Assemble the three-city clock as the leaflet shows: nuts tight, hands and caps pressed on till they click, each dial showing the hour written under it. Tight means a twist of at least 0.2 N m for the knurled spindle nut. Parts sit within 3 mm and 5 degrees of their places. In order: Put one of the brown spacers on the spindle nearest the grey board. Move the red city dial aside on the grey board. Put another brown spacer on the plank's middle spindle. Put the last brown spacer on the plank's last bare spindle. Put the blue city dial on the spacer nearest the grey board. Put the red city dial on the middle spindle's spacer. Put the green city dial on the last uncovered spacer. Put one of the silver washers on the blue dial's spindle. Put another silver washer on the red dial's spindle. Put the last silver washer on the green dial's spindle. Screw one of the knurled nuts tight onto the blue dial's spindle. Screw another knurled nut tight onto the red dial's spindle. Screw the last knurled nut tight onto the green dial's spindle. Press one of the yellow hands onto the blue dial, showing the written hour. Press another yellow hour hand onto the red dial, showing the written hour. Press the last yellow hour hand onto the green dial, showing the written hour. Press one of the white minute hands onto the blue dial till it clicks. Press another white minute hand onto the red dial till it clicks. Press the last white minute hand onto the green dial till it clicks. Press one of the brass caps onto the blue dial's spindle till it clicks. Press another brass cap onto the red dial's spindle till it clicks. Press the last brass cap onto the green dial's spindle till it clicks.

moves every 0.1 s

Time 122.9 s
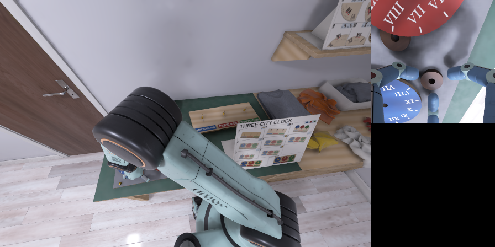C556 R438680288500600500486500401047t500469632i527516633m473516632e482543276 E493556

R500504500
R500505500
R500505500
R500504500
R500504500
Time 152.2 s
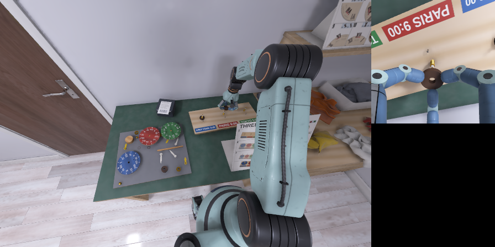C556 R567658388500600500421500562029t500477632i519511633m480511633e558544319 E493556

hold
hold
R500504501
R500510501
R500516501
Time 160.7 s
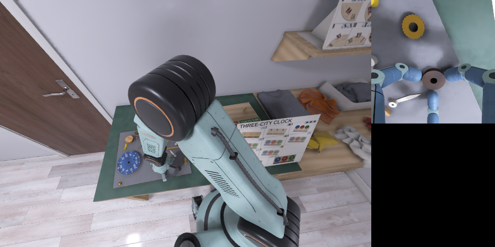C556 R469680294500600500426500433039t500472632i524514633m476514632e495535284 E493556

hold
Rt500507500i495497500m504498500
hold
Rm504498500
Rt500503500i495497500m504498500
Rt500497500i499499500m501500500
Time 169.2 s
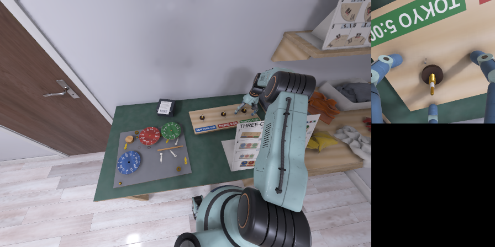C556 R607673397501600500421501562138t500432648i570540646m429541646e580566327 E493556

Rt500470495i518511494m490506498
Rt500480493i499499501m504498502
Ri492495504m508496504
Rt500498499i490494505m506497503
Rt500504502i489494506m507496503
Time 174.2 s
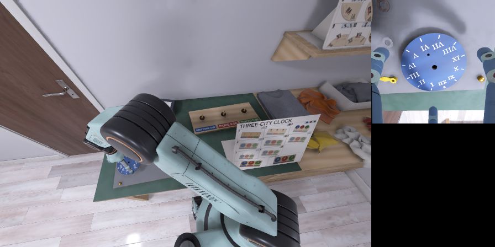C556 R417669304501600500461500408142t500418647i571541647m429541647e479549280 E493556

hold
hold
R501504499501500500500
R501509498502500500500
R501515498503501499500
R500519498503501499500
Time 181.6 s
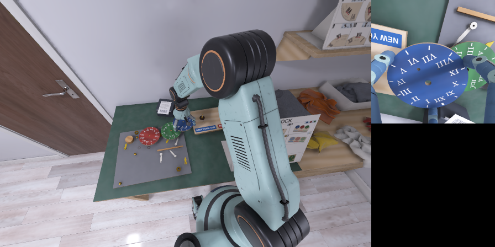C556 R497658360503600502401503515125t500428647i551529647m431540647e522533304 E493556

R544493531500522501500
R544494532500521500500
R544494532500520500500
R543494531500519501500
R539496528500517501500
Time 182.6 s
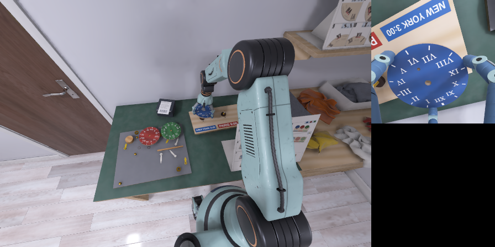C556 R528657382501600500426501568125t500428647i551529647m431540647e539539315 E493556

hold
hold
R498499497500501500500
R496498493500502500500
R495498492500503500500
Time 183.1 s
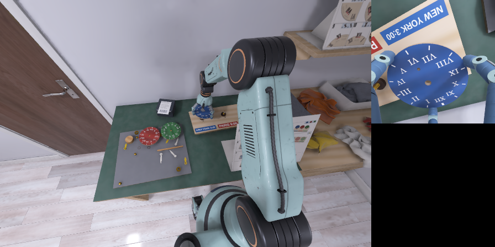C556 R527657380501600500428501569125t500428647i551529647m431540647e539538314 E493556

R495500493501503501500
R497500496
R499500498500501500500
hold
hold
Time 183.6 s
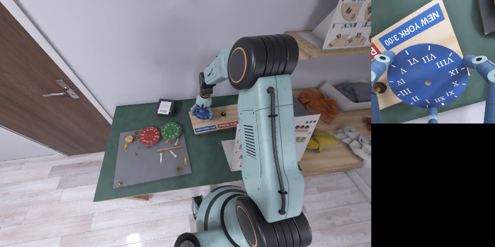C556 R526657378500600501430500571125t500428647i551529647m431540647e538537313 E493556

R499504500
R499509501
R499516501
R500520501499500500500
R500518500
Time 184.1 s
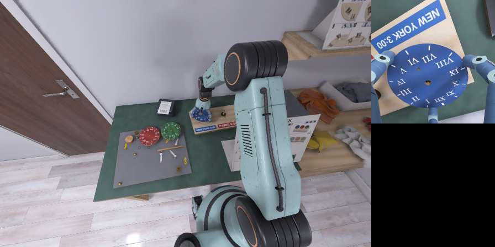C556 R526665379500600499430501571125t500428647i551529647m431540647e538541316 E493556

R500511500
R500505499
hold
R500500500
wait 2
R500502500
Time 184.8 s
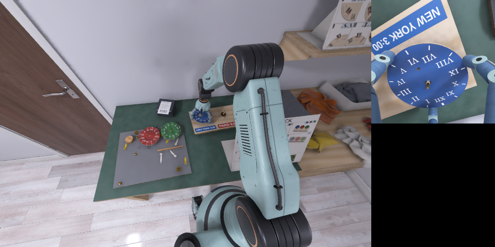C556 R526667378500600499430501571125t500428647i551529647m431540647e537543318 E493556

R500504500
R500504500
R500505500
R500505500
R500505500
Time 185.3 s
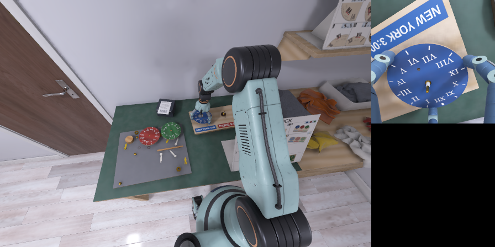C556 R526669379500600499430501571125t500428647i551530647m431540647e537544319 E493556

R500505500
R500505500
R500504500
R500504500
hold
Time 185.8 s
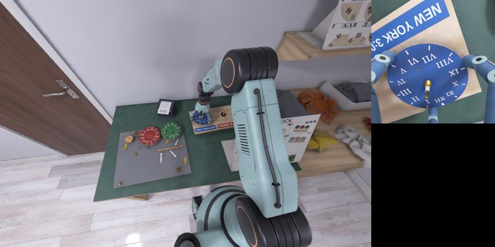C556 R526672379500600500430500571125t500428647i551530647m430540647e537546320 E493556

Rt499512502i484491499
hold
hold
Rt499506501i492495500m509495503
Rt500501500i500500501m500500501
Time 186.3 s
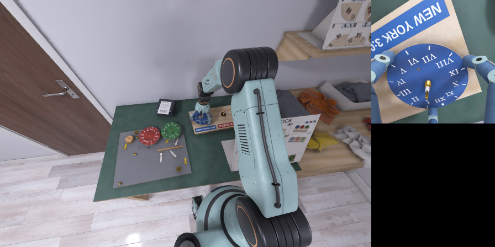C556 R526672379500600500430500571125t500428647i551530647m430540647e537546320 E493556

Rt500498500i502501500m499500500
Rt500496500i503502500m501500500
Rt500490500i514508500
Ri519511500m501500500
Rt500496499i514508499
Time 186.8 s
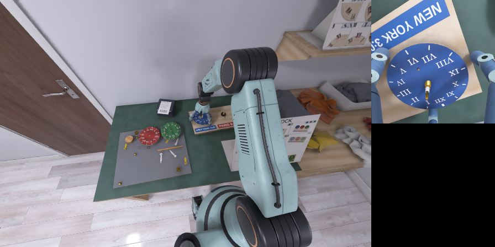C556 R526672379500600500430500571142t500417647i566538647m429541647e537546320 E493556

hold
Rt500501500
hold
R500497500
R500491499
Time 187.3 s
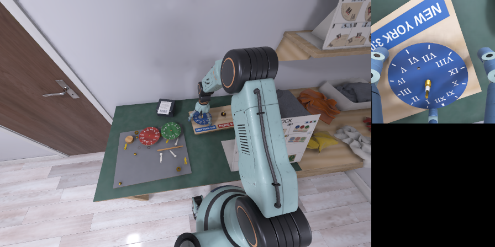C556 R526671378500600499430501571142t500418647i571541646m429541647e537546320 E493556

R493486497500499500500
R481482492500498500500
R467484487500496500500m499500500
R456490482500494500500
R450496479500493500500
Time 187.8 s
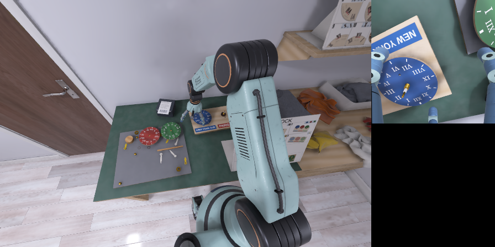C556 R510664372500600500425500566142t500418647i571541646m428541647e531540314 E493556

R448497479500493500500
R448498478500493501500m501500500
R448498478499492501500
R449498479499491500500
R449498479500491500500
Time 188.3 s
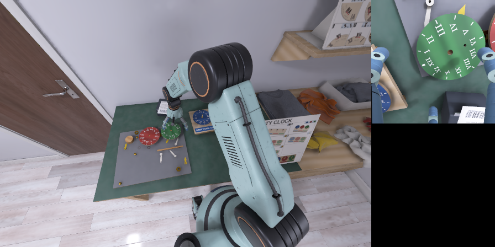C556 R481663360501600500416501554142t500418647i571541646m429541647e516539308 E493556

R449497479500492501500
R449497478500492501500
R448498479500491501500
R448499479500492501500
R451499480500493501500
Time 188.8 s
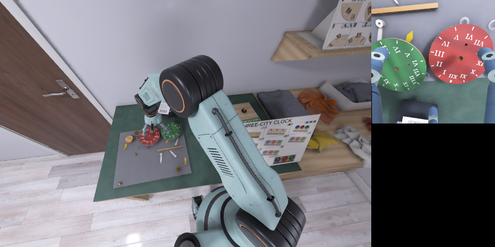C556 R453661348500600500408500540142t500418647i571541646m429541647e502543301 E493556

R458501483500493500500
R470505487499494500500
R485509493499495501500
R495508498500496501500
R499505500
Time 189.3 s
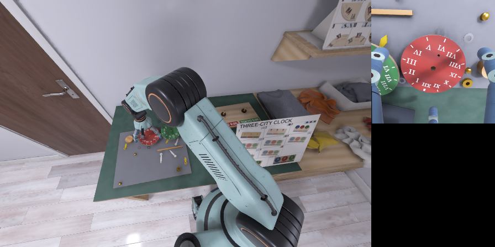C556 R442664344500600500405500531142t500418647i571541646m429541647e494548299 E493556

hold
hold
hold
R500503501
R500509502
R500516502
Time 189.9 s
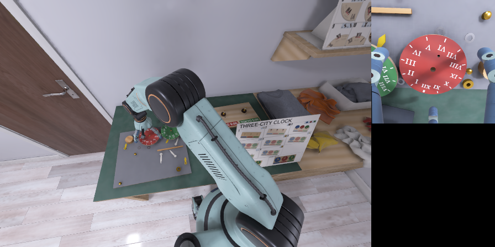C556 R442666344500600500405500531142t500418647i571541646m429541647e494550300 E493556

R500520502
R499518501
R500512500
R500505500
hold
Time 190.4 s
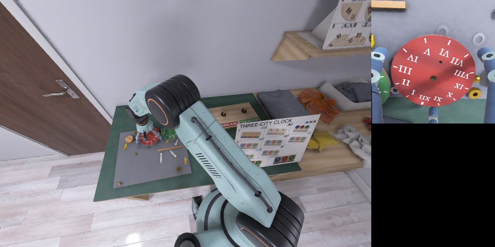C556 R442674345500600500405500531142t500418647i571541646m429541647e492554302 E493556

hold
Rt500505500i495497500m504498500
hold
Rt500505500i495497500m504498500
Rt500504500i496497500m503498500
Ri496497500m504498500
Rt500503500i496497500m503498500
Rt500503500i495498500m503498500
Rt500499500i499500500m500499500
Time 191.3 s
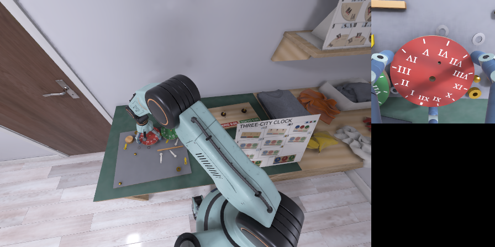C556 R442674345500600500405500531129t500427647i561535646m437536647e492554302 E493556

Rt500504502i493496502m507496502
Rt500510503i486491503m514492503
Rt500515502i480488502m520489502
Rm519490502
R500501500
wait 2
R500495500
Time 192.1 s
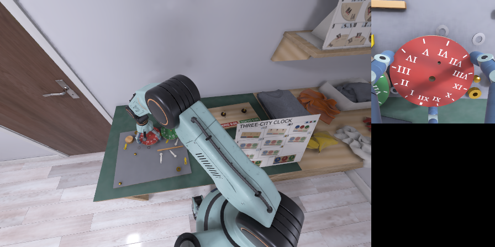C556 R442674345500600500405500531126t500428647i560534647m439535647e492554302 E493556

R502489501
R511483504
R523481507500499500500
R536484512500497500500
R546490516500497500500
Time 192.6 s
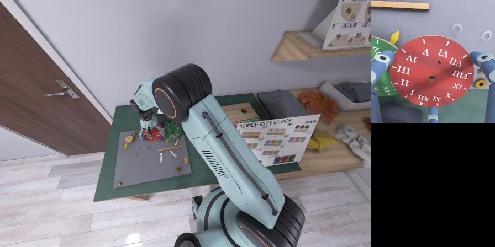C556 R451666348500600500404500529126t500428647i560534647m439535647e499546302 E493556

R551493518500497500500
R551495518500497500500
R550495517500497499500
R550495517500497499500
R551495517500496499500
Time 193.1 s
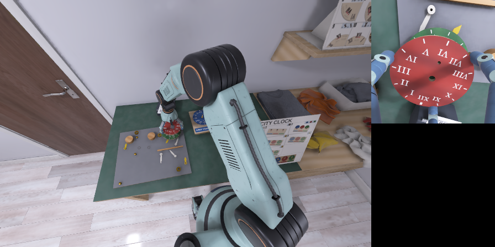C556 R479663358499600500403499523126t500428647i560534647m439535647e514539306 E493556

R551495517500496499500
R550495517500496500500
R550495517500496500500
R550495518500496499500
R550495518500496499500
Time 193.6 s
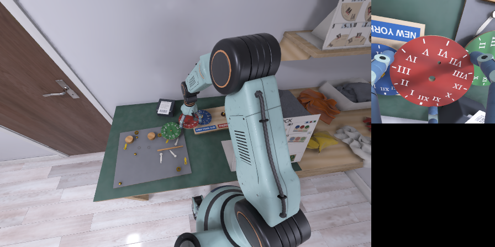C556 R507660367499600500401499516126t500428647i560534647m439535647e529536309 E493556

R550495518500495499500
R550495517501495499500
R550495517501496500500
R551495518500496500500i482488502
R551495518500496499500
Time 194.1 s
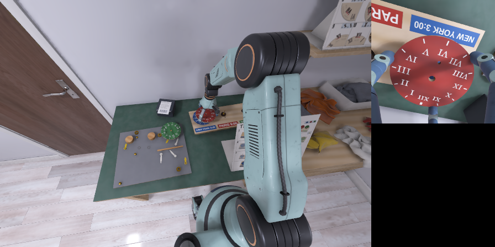C556 R535658377499600500400499507126t500428647i560534647m439535647e543536313 E493556

R550495518500497499500
R550495517500497499500
R550496517500497500500
R544498515501497500500
R536501512501497499500
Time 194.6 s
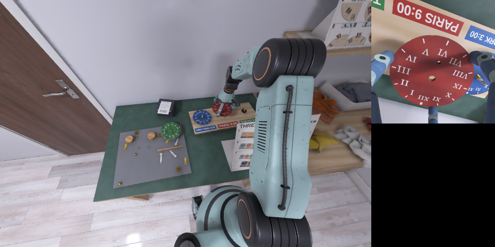C556 R562655386499600500400499501126t500427647i561534647m439535647e556540317 E493556

R521505507500497499500
R508509503
R502507501
hold
hold
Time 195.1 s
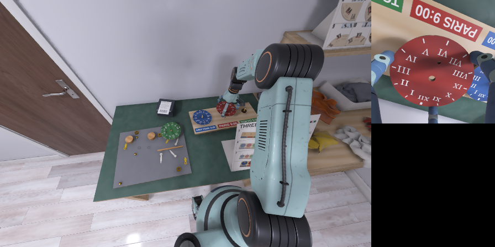C556 R568658388500600500400500498126t500427647i561534647m439535647e559543319 E493556

R499500500501499500500
hold
R500500500500500500500
hold
R500504499
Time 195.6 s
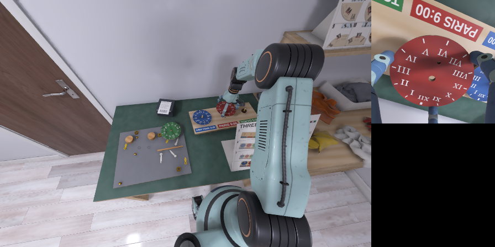C556 R567658388500600500400500497126t500427647i561534647m439535647e559543319 E493556

R499509499
R499515500
R500519500
R500517500
R500511500499500499500
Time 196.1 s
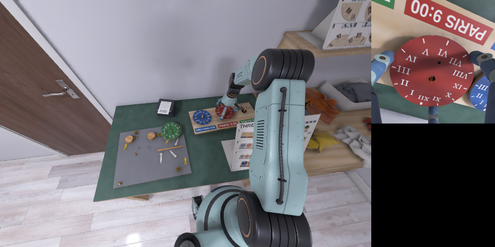C556 R567667388500600500400500497126t500427647i561534647m439535647e559547321 E493556

R500505500
hold
R500500500i481489502m518489502
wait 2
R500502500
R500504500
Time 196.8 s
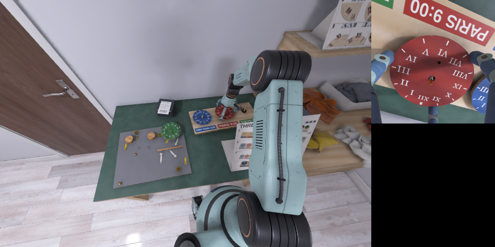C556 R567668388500600499400500497126t500427647i560534647m439535647e559548322 E493556

R500505500
R500506500
R500500500
hold
hold
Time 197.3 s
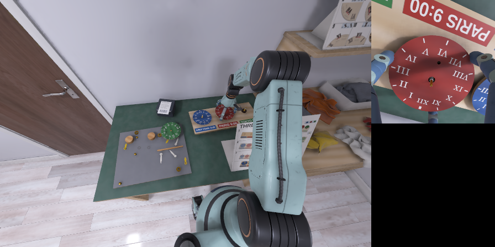C556 R567668388500600499400500497125t500427647i560534647m440534647e559549322 E493556

hold
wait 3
R500501500
R500502500
R500503500
R500503500t500515502i483488501m516490502
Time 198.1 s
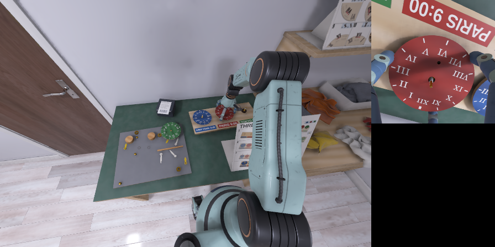C556 R567669388500600499400500497125t500427647i560534647m440534647e559549323 E493556

R500503500
R500503500
R500502500i484487501m512493502
R500502500
R500503500
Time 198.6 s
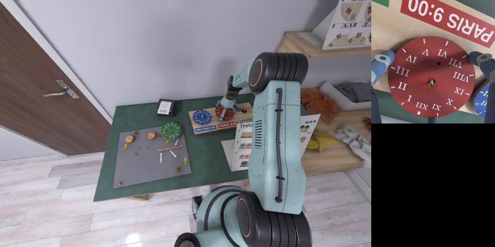C556 R567671388500600499400500497121t500428647i559533647m444532648e559550323 E493556

R500503500
R500503500
R500503500
R500503500i484486502m510493502
hold
